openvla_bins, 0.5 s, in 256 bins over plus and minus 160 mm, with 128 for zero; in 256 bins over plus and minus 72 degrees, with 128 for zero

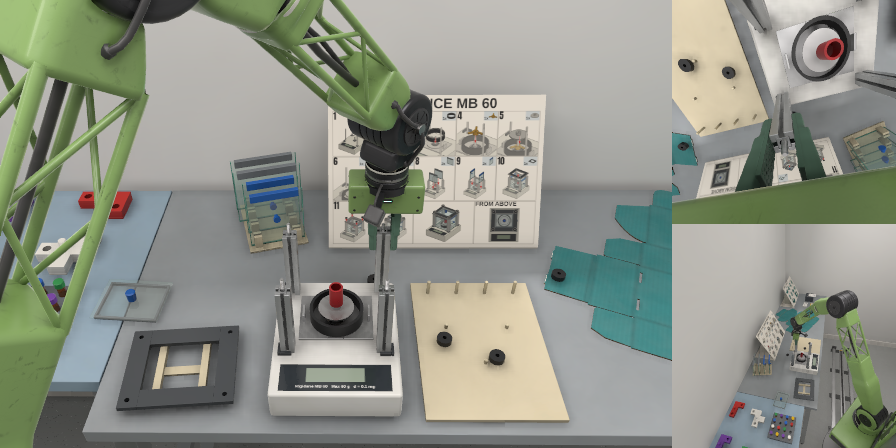R 76 38 976, 1 77 64, -100 0 2, 22. Base. Camera 814, -1 -77 -64

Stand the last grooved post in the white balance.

128 133 132 128 128 128 90 128 128 128
